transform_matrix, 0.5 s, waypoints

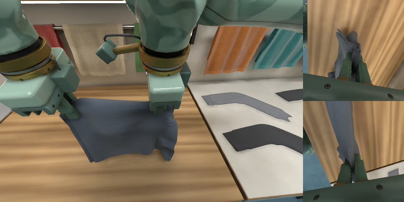R 442 -15 235, 19 1 -98, 98 9 19, 7. L 430 176 235, 19 2 -98, 98 9 19, 9. Base. Head 0 42. Camera 243 0 433, 74 0 -67, 0 -100 0
right matrix: -0.094 0.977 0.194 0.442 0.996 0.093 0.014 -0.015 -0.004 0.194 -0.981 0.235; gripper: 0.007
left matrix: -0.091 0.977 0.192 0.430 0.996 0.089 0.016 0.176 -0.001 0.192 -0.981 0.235; gripper: 0.009
base: 0.000 0.000 0.000
head: 0.000 0.734

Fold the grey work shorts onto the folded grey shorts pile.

right matrix: -0.094 0.976 0.195 0.440 0.996 0.093 0.013 -0.015 -0.005 0.195 -0.981 0.253; gripper: 0.004
left matrix: -0.091 0.978 0.190 0.429 0.996 0.089 0.018 0.176 0.000 0.191 -0.982 0.253; gripper: 0.006
